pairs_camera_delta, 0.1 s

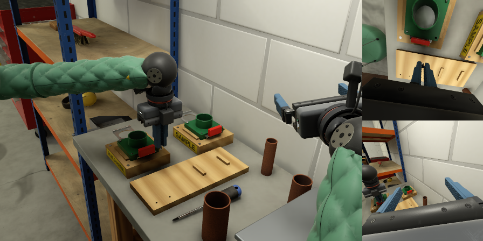R 245 -48 624, 1 -41 91, 98 -16 -8, 110. L -57 59 905, -2 88 48, 85 -24 47, 8. Base. Camera 599, 2 -88 -48

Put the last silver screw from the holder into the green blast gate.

R: position x=+0 y=+0 z=+0 rotation rx=+0.0 ry=+0.0 rz=+0.0 | L: position x=-13 y=-23 z=+44 rotation rx=+0.2 ry=-10.6 rz=-5.7 grip=-3 | base forward=+0 left=+0 turn_left=+0.0
